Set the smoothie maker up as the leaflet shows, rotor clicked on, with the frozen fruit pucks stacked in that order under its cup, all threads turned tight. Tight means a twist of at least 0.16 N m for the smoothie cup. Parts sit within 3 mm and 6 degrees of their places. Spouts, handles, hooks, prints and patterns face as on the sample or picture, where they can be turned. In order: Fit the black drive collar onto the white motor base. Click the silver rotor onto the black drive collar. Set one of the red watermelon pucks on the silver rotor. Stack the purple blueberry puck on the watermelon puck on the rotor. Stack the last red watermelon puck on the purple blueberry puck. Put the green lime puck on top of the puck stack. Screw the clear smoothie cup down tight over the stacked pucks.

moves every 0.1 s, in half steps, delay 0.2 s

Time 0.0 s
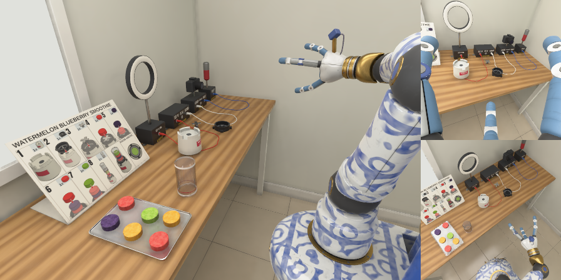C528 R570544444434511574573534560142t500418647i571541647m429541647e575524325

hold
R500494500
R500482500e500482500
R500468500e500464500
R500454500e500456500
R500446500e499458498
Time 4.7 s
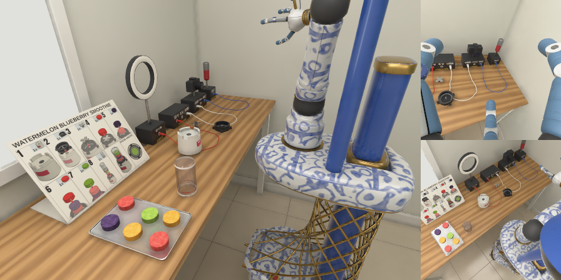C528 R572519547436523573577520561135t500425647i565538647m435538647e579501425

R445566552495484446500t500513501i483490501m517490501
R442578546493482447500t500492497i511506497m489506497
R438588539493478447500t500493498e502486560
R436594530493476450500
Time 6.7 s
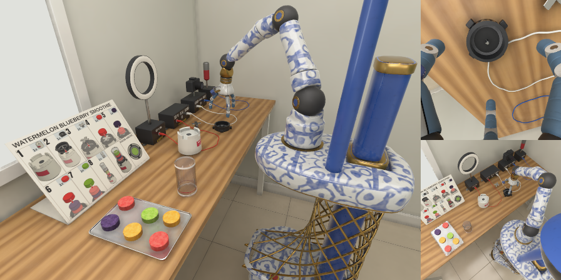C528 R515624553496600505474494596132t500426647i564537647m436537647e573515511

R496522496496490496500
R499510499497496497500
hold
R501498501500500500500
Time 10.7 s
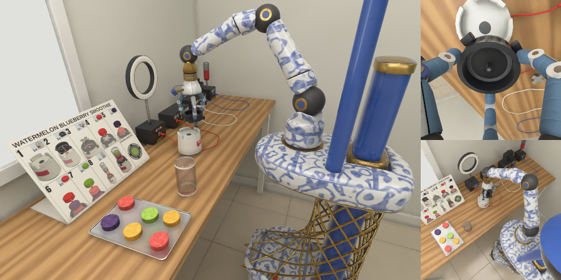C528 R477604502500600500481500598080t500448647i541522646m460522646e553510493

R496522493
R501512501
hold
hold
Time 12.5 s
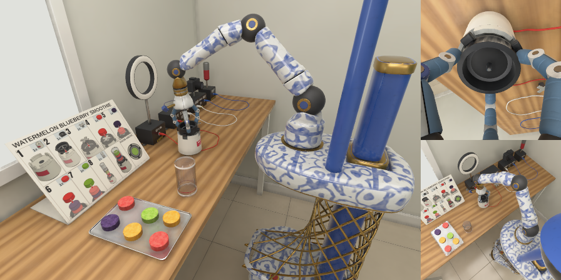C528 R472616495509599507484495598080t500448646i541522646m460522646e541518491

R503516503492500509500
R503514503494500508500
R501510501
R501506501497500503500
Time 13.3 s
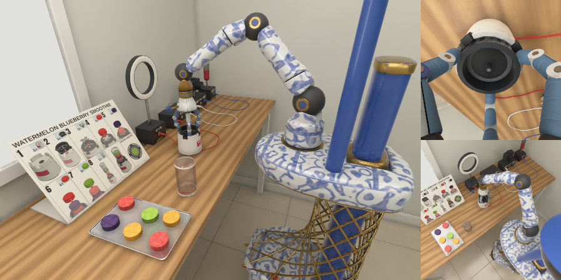C528 R473620496500600499484501599080t500448646i540522646m460522646e544517494

R500500500500498500500t500504500i494497500m506497500
R500500500500496500500t500499500i501500500m499500500
Rt500499500i501501500m499501500
Rt500498500i501501500m499501500
R500498500t500498500i501501500m499501500
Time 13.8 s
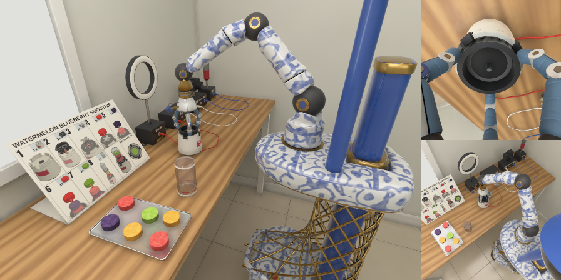C528 R473620496500600499482501598084t500447647i542523647m458522647e544517494

R500494500t500495500i506503500m494504500
R500484500t500495500i507504500m493505500
R500472503500498500500t500498500
R501460513500490500500t500501500i503502500
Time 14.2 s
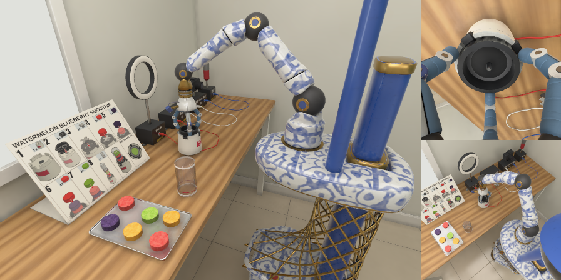C528 R473619496500600499482501598091t500443647i545525647m455525647e544517494

R501452531500482500500
R505456560500474500500e520502525
R505462584500468500500m500501500e518512538
R505478602501464499500e510522545
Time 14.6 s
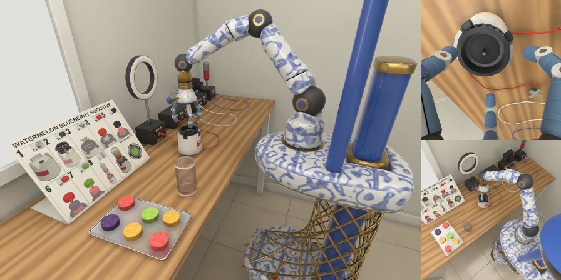C528 R473609503500600499469501595098t500442647i549528647m451528647e549515496

R506496612501462499500
R508512614500464500500
R506522612500464500500
R505534608501464499500
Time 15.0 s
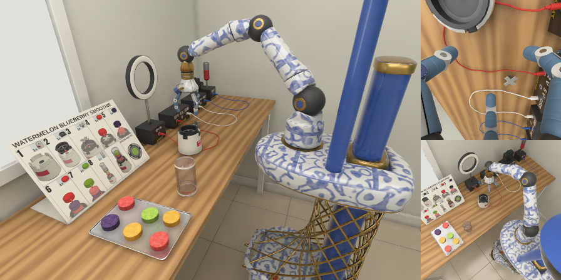C528 R474607524500600499447501585098t500443647i549528647m451528647e550519504

R505546605501466499500
R504554595501468501500
R505558584501470501500
R503556564501474501500
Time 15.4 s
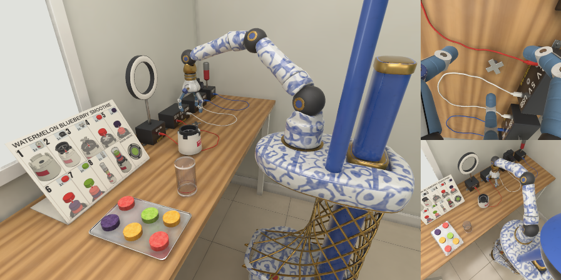C528 R476615547501600499427501568098t500443647i549528647m451528647e548531515

R500550543503480500500
R500538521503486500500e498530515
R500524508501492501500
R500512503501496501500
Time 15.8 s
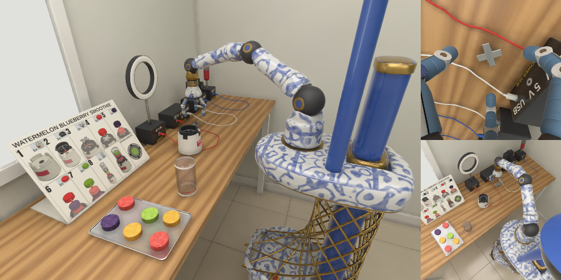C528 R476628560500600500415501553098t500443647i549528647m451528647e546545523

hold
hold
R500498500500500500500
hold
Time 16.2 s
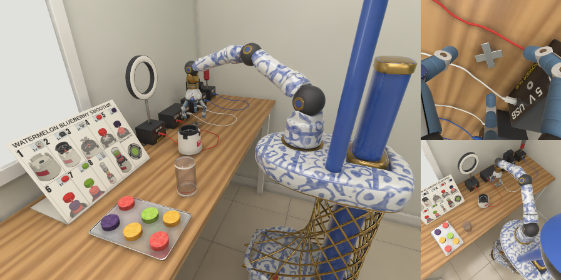C528 R476629561500600500414500552098t500443647i549528647m451528647e546546523

R500502500t500503500i498499500m502499500
R499508501500502500500t500508500i493496500m507496500
R498516504500504500500t500512500i490495500m510494500
R497530505500504500500i490495500m510494500
R497542505500504500500t500509500i490494500m510494500
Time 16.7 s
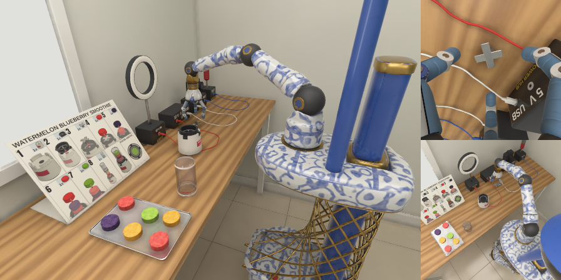C528 R476630561500600500415500552089t500448647i546526647m455526647e546547523

R498542504t500501500i498499500m502499500
R499534501t500505499i494497499m506496499
R500524500t500504500i496498500m503498500
R501518499t500505500m503498500
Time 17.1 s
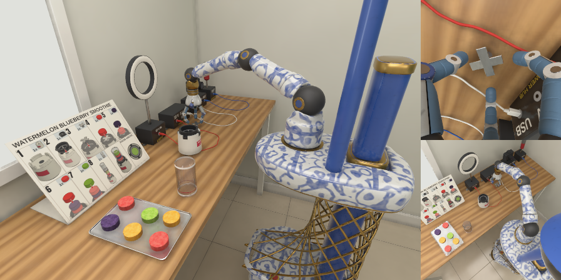C528 R476639562500600500416500554070t500457647i537521647m464521647e544552524

R500510500t500502500i497498500m503498500
R500504500t500504500i494496499m507496499
Rt500501500i501500500m500501500
Ri502501500m498501500
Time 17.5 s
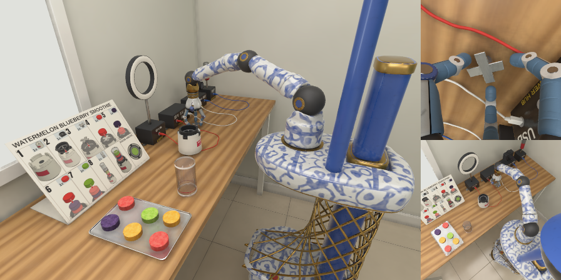C528 R475642562500600500416500554059t500461646i532519647m468518647e543554525

hold
hold
R501498501t500505500i495497500m505497500
R501498501500498500500t500511500i490494500m510494500
Rt500511500i490494500m510494500
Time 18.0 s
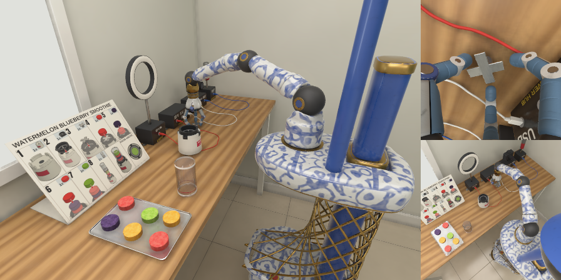C528 R475642562500600500416500554059t500463646i533519646m467519646e543554525

R500500500500502500500t500503499i496498499m504498499
Rt500503499i495497498m505497498
Rt500505499i494496498m506497498
Rm505497499
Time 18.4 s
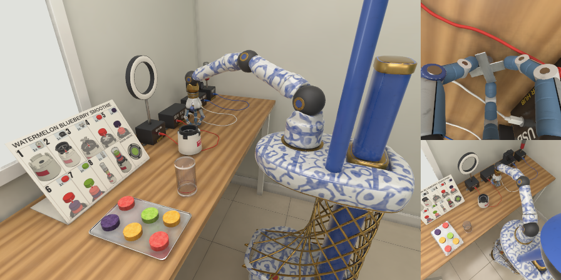C528 R476642562500600500416500554041t500472646i525514647m476514647e543553525

Rt500505499
hold
hold
R500488500
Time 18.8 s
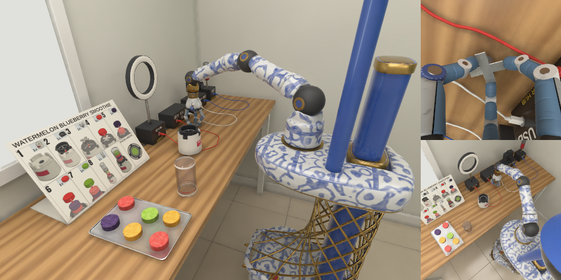C528 R476642562500600500416500555040t500472647i524514646m476514646e543554525

R500472497
R499452493500504500500
R498436486500506500500
R499424469500510500500
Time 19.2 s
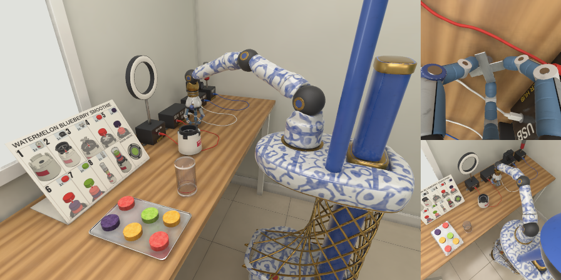C528 R476639562500600500416500555040t500472647i524514646m476514646e544552524

R499418450500512500500e517440480
R497424433500514500500
R496434420499516499500
R495444410499516499500
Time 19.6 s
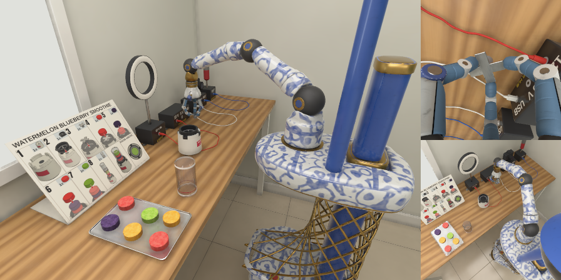C528 R475623555500600500420499560040t500472647i524514646m476514646e547540520

R494452406500516500500
R496460405500516500500
R496466402497518500500
R494472401497518500500e504464462
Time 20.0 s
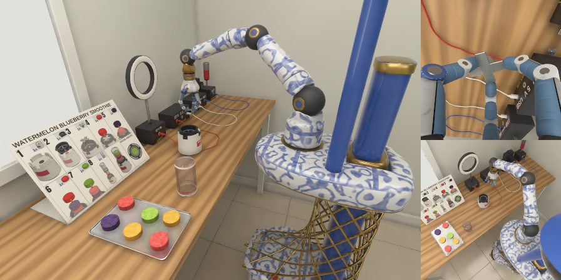C528 R474610534500600501429499570040t500472647i524514646m476514646e550524509

R493476399499518499500e501470462
R494484401499518499500
R494494403499518501500
R494512425499516501500
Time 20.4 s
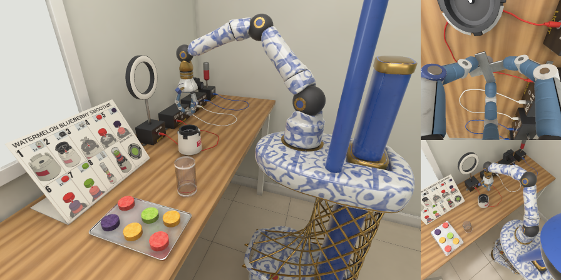C528 R473604514500600501438500579040t500472647i524514646m476514646e550518502

R497526449499514499500
R499530474499510499500i496496498
R499524493
R500512500
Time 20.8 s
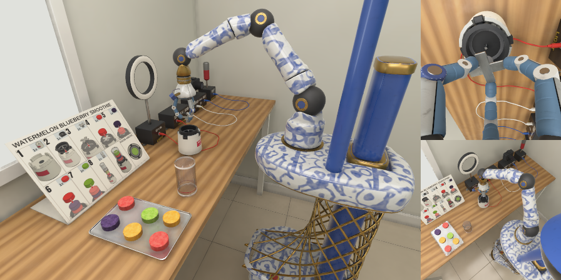C528 R472606497500600500448500586040t500472647i524514646m476514646e548514495

hold
hold
hold
Rm503496499
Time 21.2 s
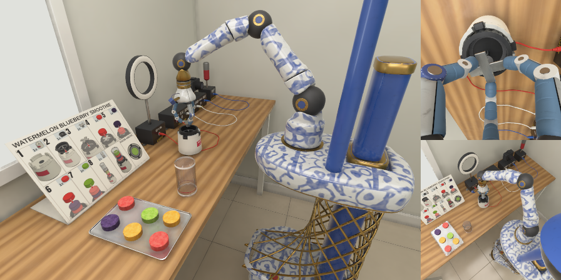C528 R472610496500600500450500587040t500472647i524514646m477514646e547515495

hold
hold
R501500501
hold
hold
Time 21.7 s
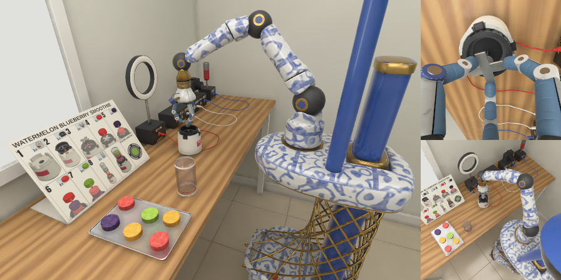C528 R472610496500600500450500586040t500472647i524513646m476513647e547515495

R500498500
R500500500
R500510500499498499500
R500520500
R499524501500500497500
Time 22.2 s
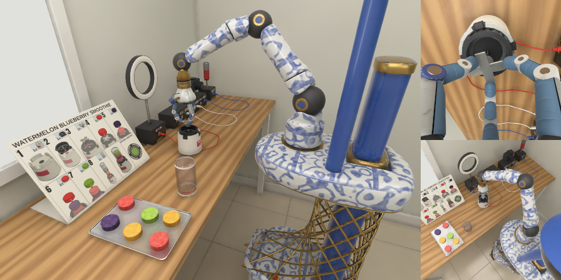C528 R472610497501600500450501586040t500472647i524513646m476513647e547515495

R500524500
R500522500500500500500t500505498i497496499m504498498
R500518500
R500510500
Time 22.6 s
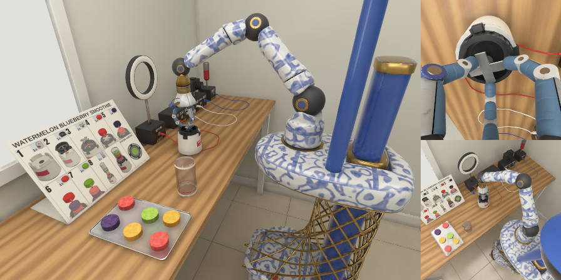C528 R472616497502600499449502586040t500472647i524513646m476513646e544518496

hold
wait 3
Rt500503499i498498499m502498499
R500498500t500501500i499499500m501500500
R500496500t500499500i501500500m499500500
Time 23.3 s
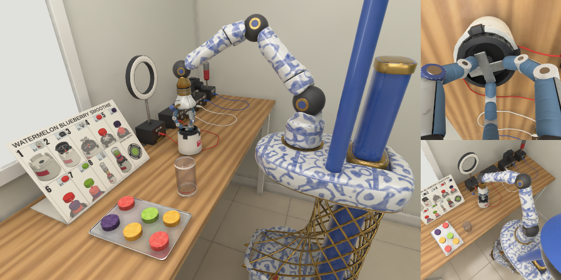C528 R472617497502600499449501586040t500472646i524513646m476513646e544518496

R500494500t500499500i501501500m499501500
R500490500t500498500i502501500m498501500
R500486500t500498500i502501500m497502500
R503488495501500501500t500495500i504502500m496503500
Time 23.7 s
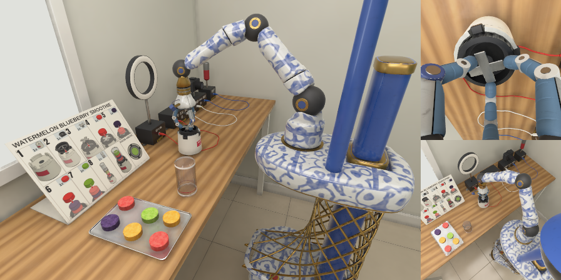C528 R472617497502600499449501586043t500470647i526514646m475514646e544518496

R508492491501500504500i503503500m496503500e513490499
R506496492
Ri501502500
Ri501501500
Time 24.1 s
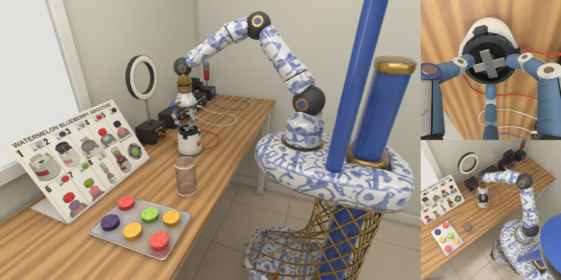C528 R473614495500600500449500586052t500465647i529516646m471517646e546516496

hold
Rt500511500i492495500m508495500
Rt500516503i490494503m510494503
Rt500516502i490494502m510494502
Rt500518499i489494502m510494502
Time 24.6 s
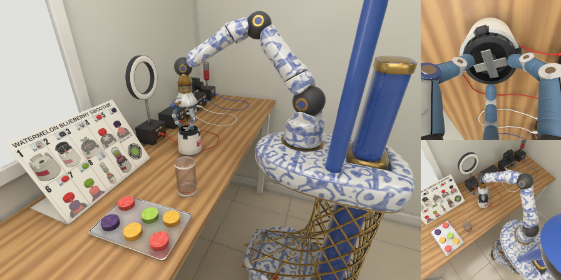C528 R473614495500600500449500586050t500467647i529517647m472517646e547516496

Ri486492499m513492499
Ri487493498m512493498
hold
hold
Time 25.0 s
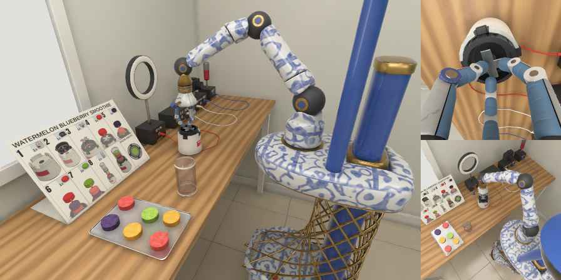C528 R473614495500600500449500586015t500489647i516509649m484509649e547516496

Ri499499499
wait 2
R500504500t500503499i497498499m503498499
R500508500t500510495i487492492m513493492
R500512500t500522486i473484478m527485478
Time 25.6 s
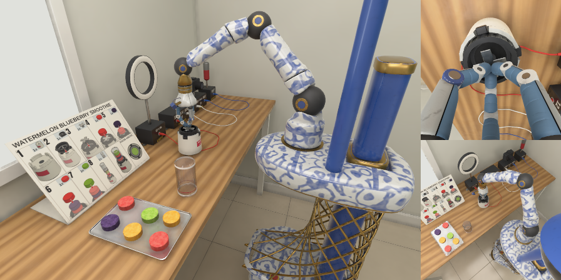C528 R473614495500600500449500586002t500492647i508505647m492504647e547516496

R501514499t500517490i478487484m521488484
R501514499t500510495i487492492m513492492
R501520501t500520486i474484478m526485478
R501526501t500531475i463478459m537478460
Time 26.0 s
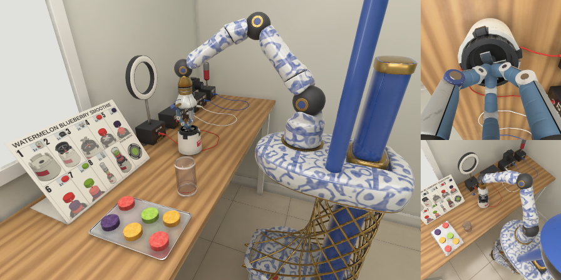C528 R473616495500600500449500586000t500494646i505504646m494503646e546517496

R500532500t500533472i461477455m539477455
R501532501t500532473i462477456m538478456
R501532501m538478457
R501534501i462477457
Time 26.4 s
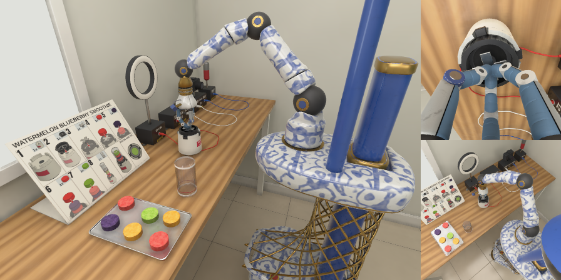C528 R473617495499600500449499586000t500495645i505504645m495503645e546517496

R501532501
R501526501
R501520501
R503508500
R501498499
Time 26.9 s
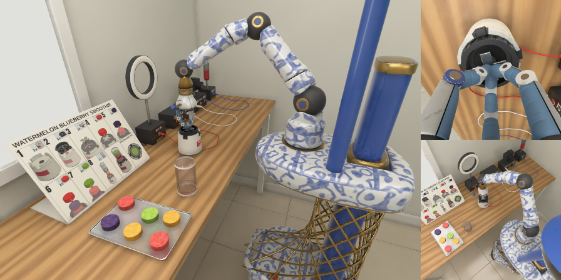C528 R473617495499600500449499586000t500495645i505504645m495503645e546517496

R501488499
R501482501i462477456
R501486501
hold
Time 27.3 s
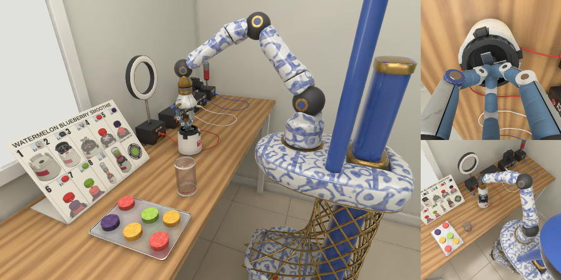C528 R473615495500600500449500586000t500496644i505504645m495504645e547516495

hold
hold
R500488500t500525480i467480465m533481466
R499472496499496501500t500496497i493496491m507496492
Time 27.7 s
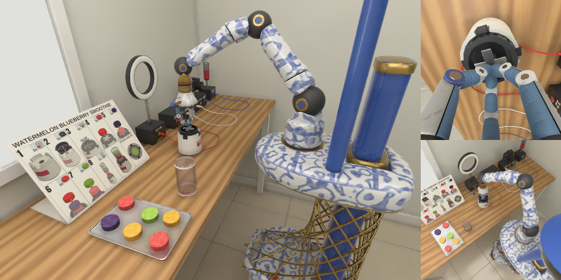C528 R473614495500600500449500586000t500496644i505504645m495504645e547516495

R498458480494490502500t500458504i531518504m469518504
R498448459490482506500t500445503i548529503m451529503
R495442432487478509500t500454502i547528503m453528503e525480492
R495442410487474509500t500476498m472516498e521482487
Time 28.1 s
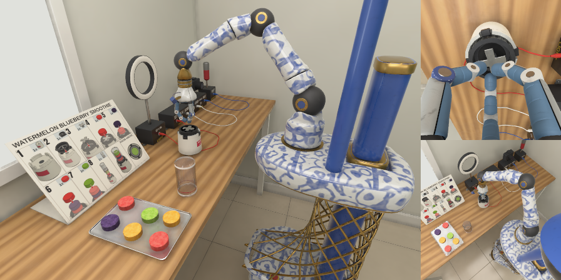C528 R473605490497600496443502582052t500461649i527516649m473516649e550512494

R493448396485474510500e515484481
R491456385485474510500t500497499i504502499e511486479
R491468382487474512500i501500499m499500499e502490482
R490478380486474515500
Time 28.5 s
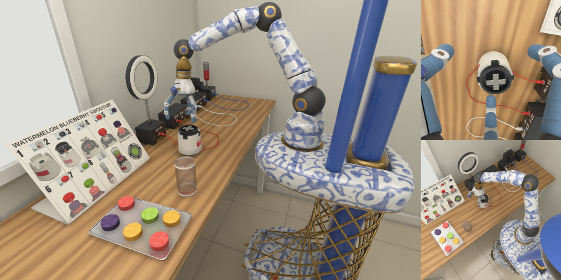C528 R471593468491598485427504569111t500437647i554532647m445532647e554509489

R491488379486474515500t500501500m501499500
R492496376486474515500i500499500
R490506378488474516500
R490518378488476516500e467514487
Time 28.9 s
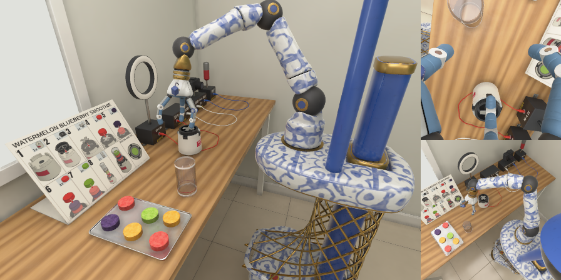C528 R470590444486596475416502555110t500438646i554532646m446531647e553507486

R490528380489476515500e458520486
R490534380489476518500e454522479
R491542385489478518500e452526473
R491550388490480519500e449530467
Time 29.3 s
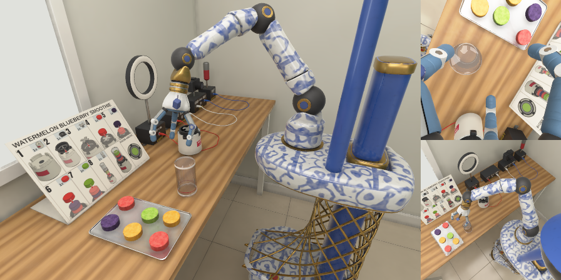C528 R468594417480592465408495538109t500438647i554531647m446531647e546510482

R489560392490480519500e446534460
R490566396490480519500
R490572402492480521500
R490574410493480519500
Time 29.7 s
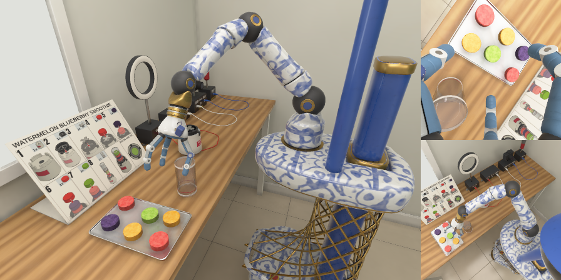C528 R465607389474585454404483522109t500438647i554531647m446531647e532518471

R491568427493484517500
R493558447495488515500
R495542467495490512500
R494528481497494508500
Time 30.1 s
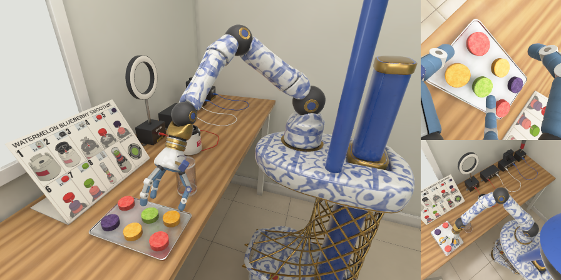C528 R464620374471580447404473512109t500438647i554531647m446531647e525525463

R496514496
hold
hold
R500500500
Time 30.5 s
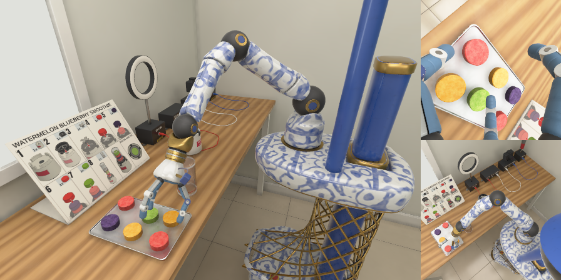C528 R463625370469577445405469509109t500438647i554531647m446531647e522529458

R499502499t500502500i497499500m502499500
R496506490t500508500i492496500m507496500
R493514477t500511500i489494500m510494500
R488530462t500509500i489494500m510494500
R489542454501498501500t500506500i490494500m510494500
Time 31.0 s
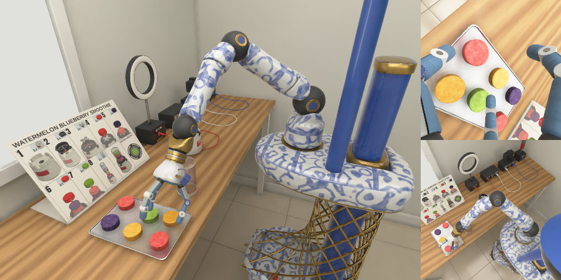C528 R462626368469577445405469509099t500443647i550529647m450529647e521531456

R491546463t500504500i490494500m510494500
R496544480t500505500i490494500m510494500
R499536493t500508500i496498500m505498500
R499526499t500512500i496498500m505498500
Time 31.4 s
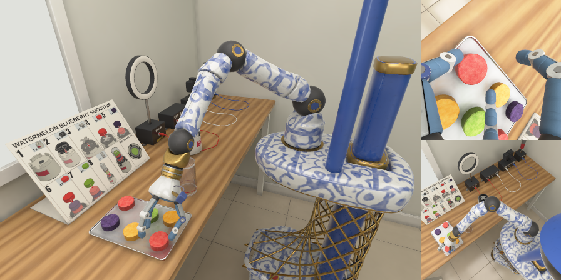C528 R460634360470578445405469508077t500451647i539522647m461522647e518537448

R500514500t500502499i497498499m504498499
Rt500504499i490494498m510494498
Rt500504500i498499500m502499500
Rt500505500i498499500m503498500
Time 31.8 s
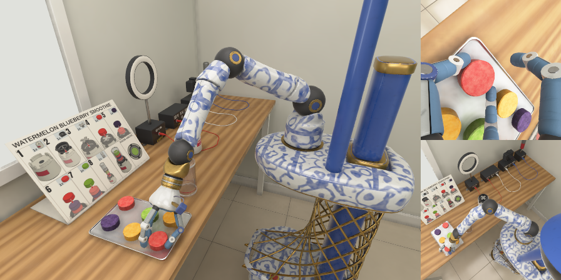C528 R460640359469578445405468508061t500461646i533519646m468519647e516540445

Rt500508499i495497499m507495498
Rt500510497i489494496m513490495
R500496500
R499486501t500511498i493496498
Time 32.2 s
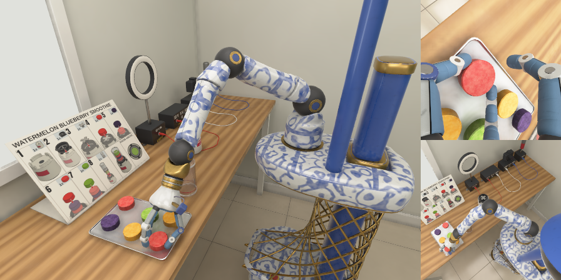C528 R460641359469578445405468508054t500462646i528516646m471519647e516540445

R500472503500502500500t500508499i500500501m505490498
R502452509501506499500t500506499i504502502m502491499
R503436519502512496500t500505499i506503502m501492499
R504424537503516495500t500504499i506503502m501493499
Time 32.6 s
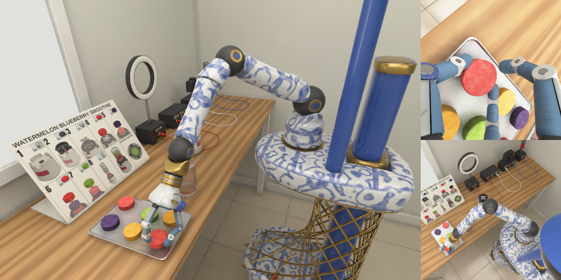C528 R460637360469578445406468509045t500463646i518511643m474520646e517538446

R502420557504518496500i505503501m501495499
R507424571504520496500t500503499i504502501e549436540
R508428581504522496500i503502501m502496500
R508436587503522495500t500505499i499500500m505494499
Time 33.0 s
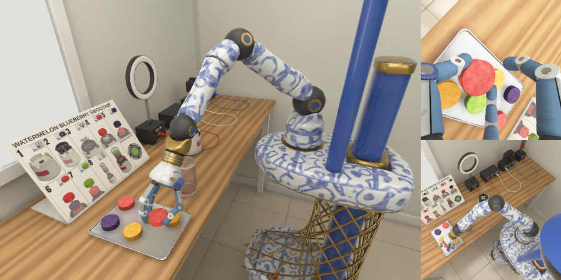C528 R460620370465580451406471520052t500462647i525515645m470518646e528521452

R508444590503522495500t500508498i495497498m509492497
R507450595504522496500t500509498i493496498m511491496
R509454597504522496500t500508499i496497499m508492497
R508460600504522496500t500506499i500500501m505493498
